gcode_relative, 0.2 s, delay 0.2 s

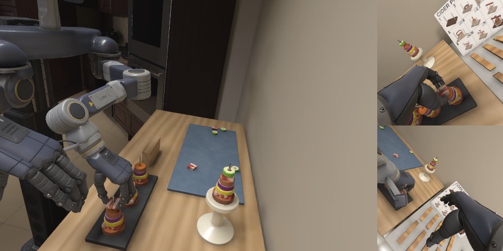R 442 -433 273, -1 1 -100, 88 48 0, 96, tips 15 -12 123, 21 106 124, 4 106 125, -13 107 122, -28 104 102. L 447 -255 108, 0 0 -100, -99 -17 0, 24, tips 16 -26 125, 24 -65 126, 6 -65 126, -10 -43 56, -22 -42 51. Base. Camera 717 -625 542, -24 88 -42, 94 32 12

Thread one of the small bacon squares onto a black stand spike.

T2 G91 G1 X-0.3 Y0.3 Z-1.2 A0.0 B0.0 C0.0 S9.0
